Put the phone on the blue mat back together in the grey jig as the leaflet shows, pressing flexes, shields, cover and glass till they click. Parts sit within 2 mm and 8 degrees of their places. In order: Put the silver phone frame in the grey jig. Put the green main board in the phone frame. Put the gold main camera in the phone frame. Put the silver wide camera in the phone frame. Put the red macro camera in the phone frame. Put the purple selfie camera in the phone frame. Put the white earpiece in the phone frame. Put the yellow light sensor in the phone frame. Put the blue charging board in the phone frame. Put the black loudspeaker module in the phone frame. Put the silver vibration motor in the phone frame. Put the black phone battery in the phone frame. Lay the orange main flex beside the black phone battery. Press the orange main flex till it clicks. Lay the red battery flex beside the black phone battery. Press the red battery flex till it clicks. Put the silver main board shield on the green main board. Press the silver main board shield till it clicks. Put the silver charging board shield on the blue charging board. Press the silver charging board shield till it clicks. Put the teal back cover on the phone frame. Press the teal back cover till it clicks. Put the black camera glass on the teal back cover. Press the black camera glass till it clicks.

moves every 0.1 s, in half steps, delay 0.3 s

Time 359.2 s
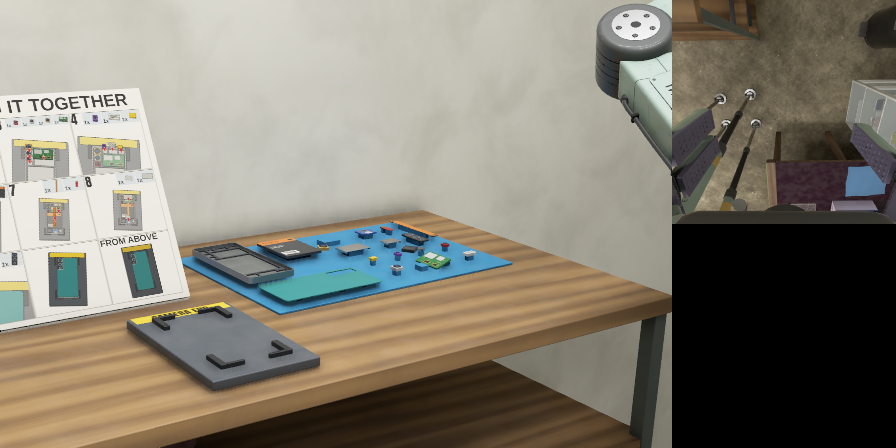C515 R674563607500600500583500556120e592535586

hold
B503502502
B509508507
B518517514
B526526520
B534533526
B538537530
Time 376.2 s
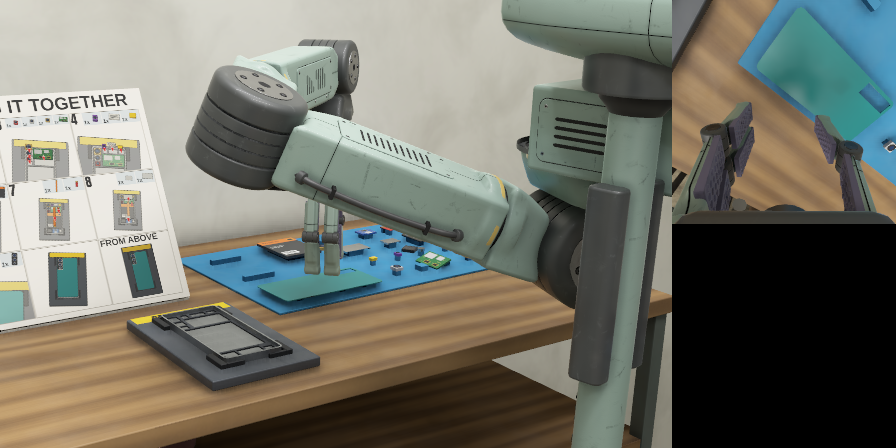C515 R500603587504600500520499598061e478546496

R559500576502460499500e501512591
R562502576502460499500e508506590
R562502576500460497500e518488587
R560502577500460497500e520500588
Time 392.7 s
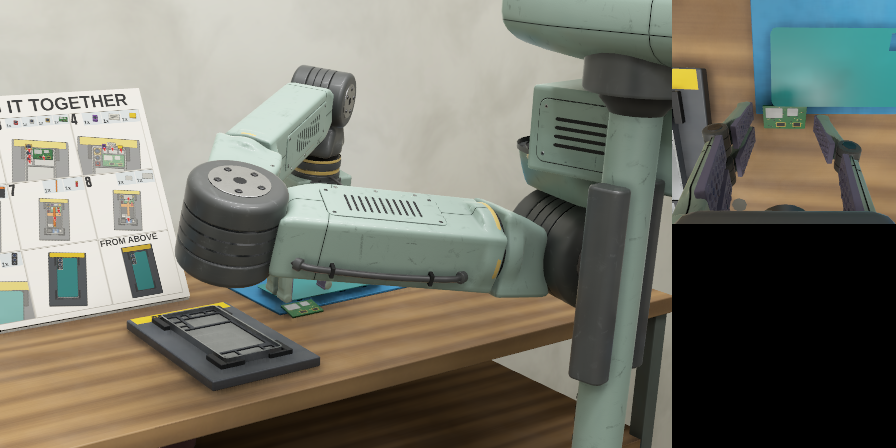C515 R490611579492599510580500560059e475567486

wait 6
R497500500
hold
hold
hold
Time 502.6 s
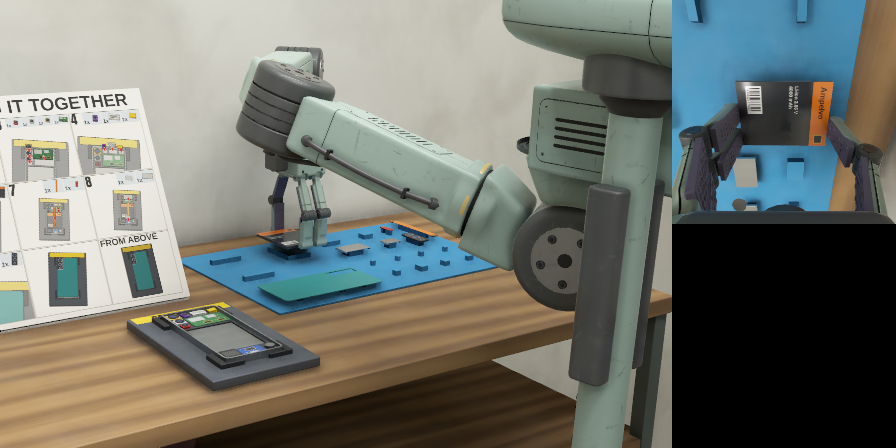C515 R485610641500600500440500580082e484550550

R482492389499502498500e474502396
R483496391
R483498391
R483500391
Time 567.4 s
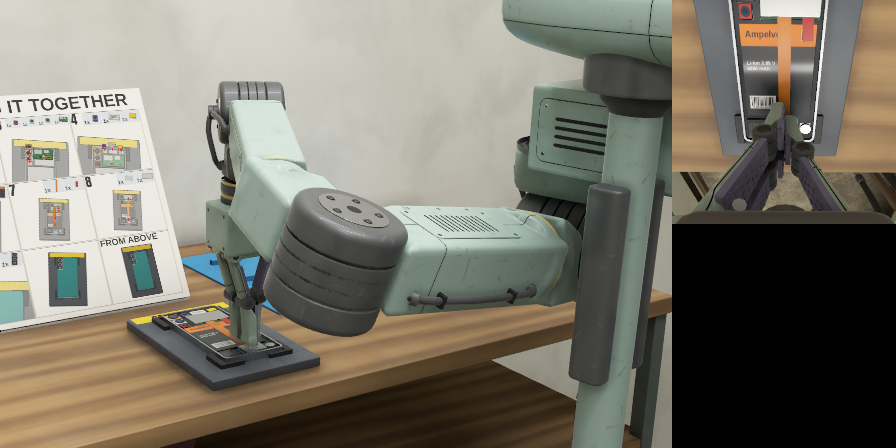C515 R476610534500600500582500557000e499564448

R500512500
R500514500
R500516500
R500520500
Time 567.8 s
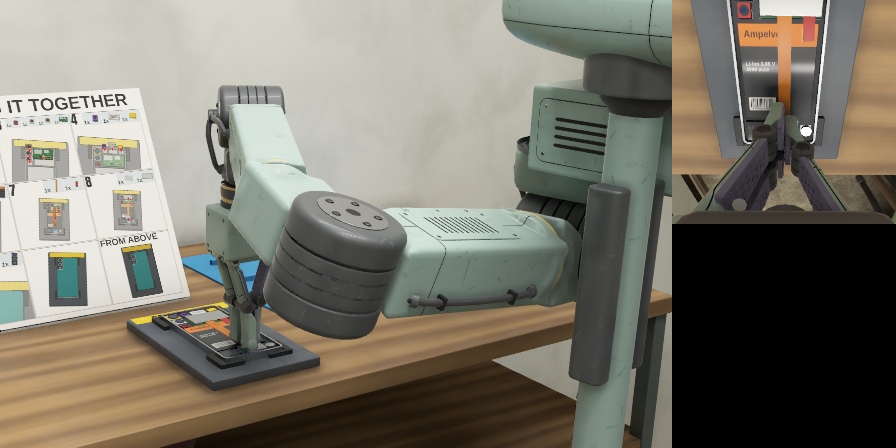C515 R476611534500600500582500557000e499564448

R500522500
R500524500
R500528500
R500530500
R500532500
R500534500
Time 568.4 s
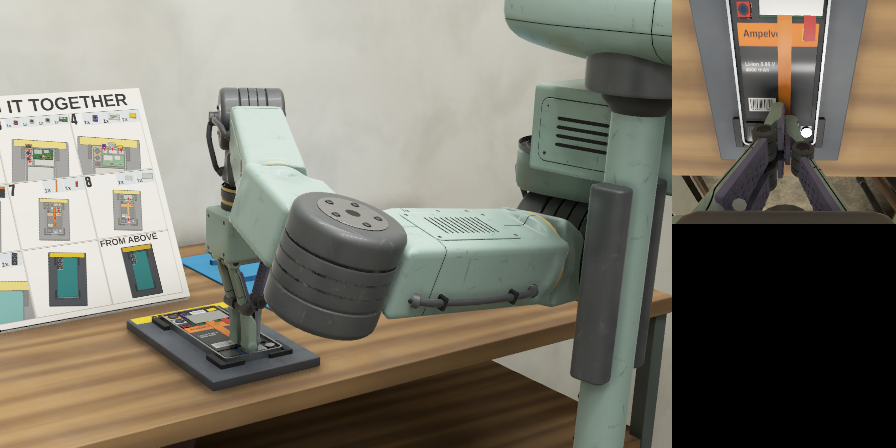C515 R476612534500600500582500558000e499564448

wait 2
R500522500
R500510500
R502492499
R502476499
R500468500
R500474500
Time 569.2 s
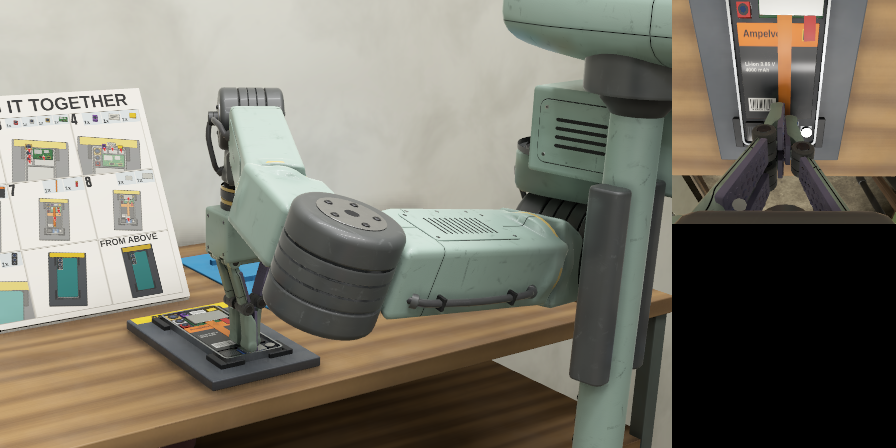C515 R476612534500600500582500558000e499564448

R500488500
hold
hold
R500500500
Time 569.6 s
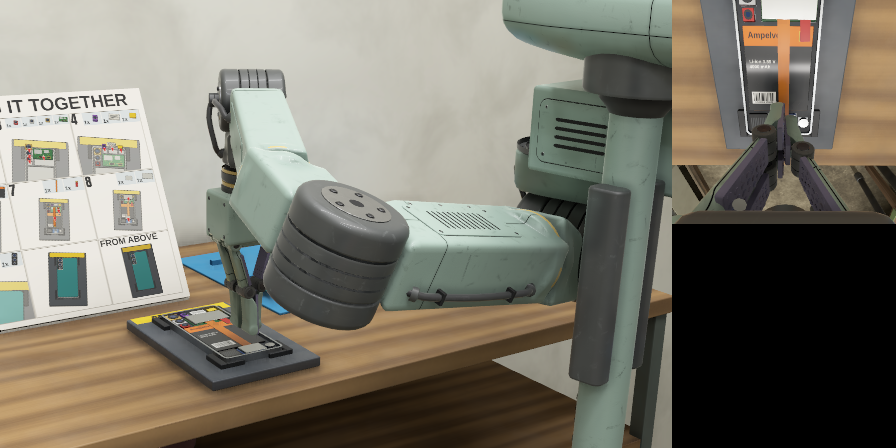C515 R476606534500600500582500557000e499562448

R498498501500500500540
R502490506500500500540
R503482513500498500540
R508486525500488500540
R512494539500478500540
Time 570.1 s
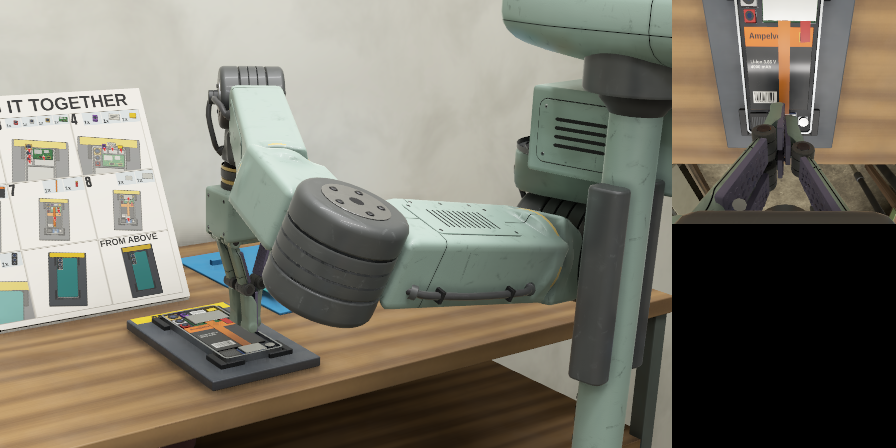C515 R476606534500600500582500557000e499562448

R516498550500468500540
R517498554500462500540e477462541
R517500557500460500540
R517500557500462500540
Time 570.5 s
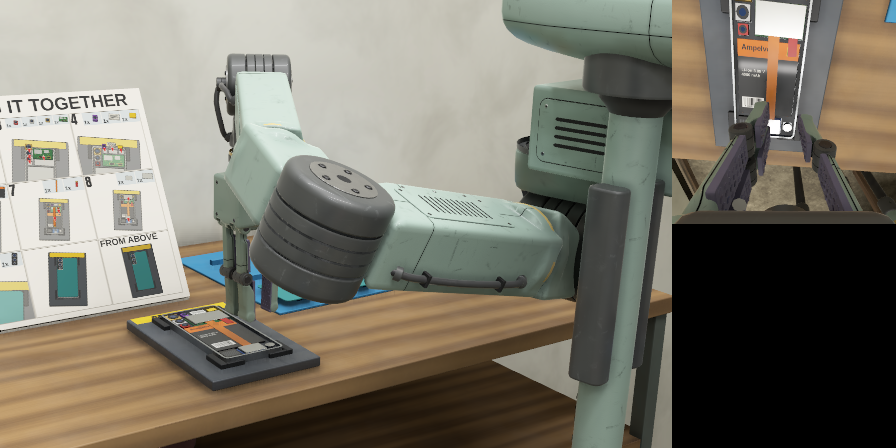C515 R478603540500600500575500566033e496558452

R518500555502462499533
R517498554502460499500
R517500557500460500500
R517500557500460500500e476488552
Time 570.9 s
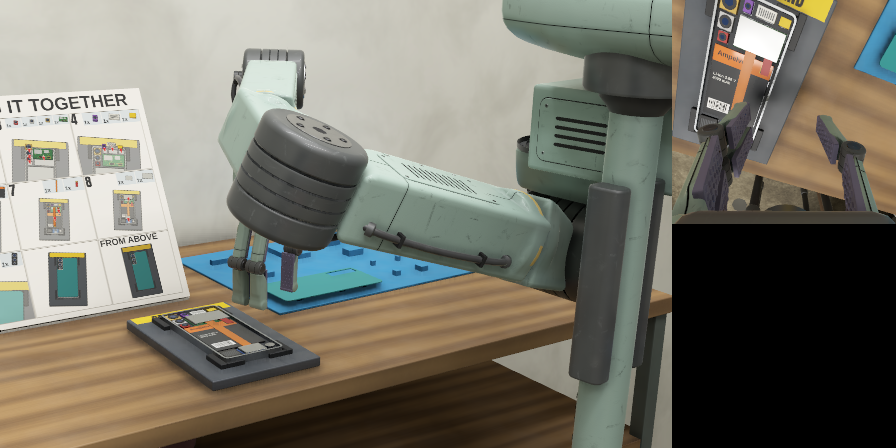C515 R481603552500600499553501584068e491551462

R517500557501460502500e472504553
R518500555503460500500e476500552
R518500555502462499500e478496555
R515502555500462500500e475508558
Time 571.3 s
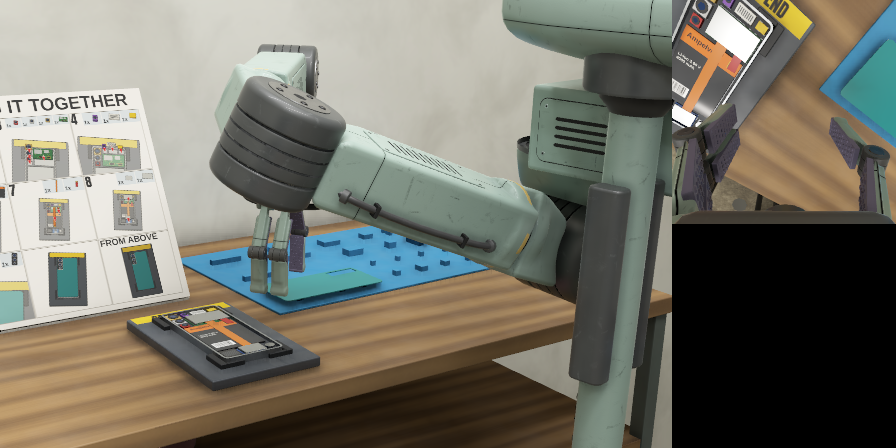C515 R485603564500600499526501597088e486545473

R515504555500460500500e478508558
R517504557501460502500e485496557
R518502555501462502500e483510557
R518504555500462500500e481516558
